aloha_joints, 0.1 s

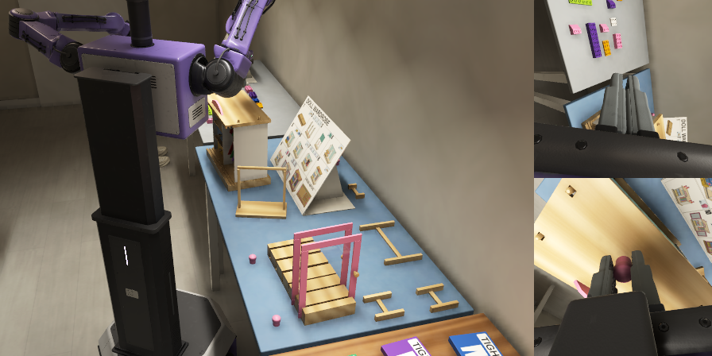R joints 148 13 29 107 -14 -64 53, 470 -130 327, -1 0 -100, 7 -100 0, 20. L joints 149 72 28 113 -56 -32 -128, 575 268 384, 63 -50 -60, 9 -72 69, 4. Torso joints 829. Base. Camera -1252 -851 962, 82 29 -49, 34 -94 1
[2.601, 1.258, 0.491, 1.975, -0.980, -0.565, -2.238, 0.05, 2.588, 0.230, 0.502, 1.862, -0.245, -1.112, 0.919, 0.22, 0.829, 0.000, 0.000, 0.000]

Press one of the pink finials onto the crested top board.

[2.629, 1.276, 0.476, 1.993, -0.999, -0.578, -2.218, 0.08, 2.603, 0.234, 0.502, 1.881, -0.249, -1.104, 0.922, 0.01, 0.829, 0.041, 0.001, 0.062]
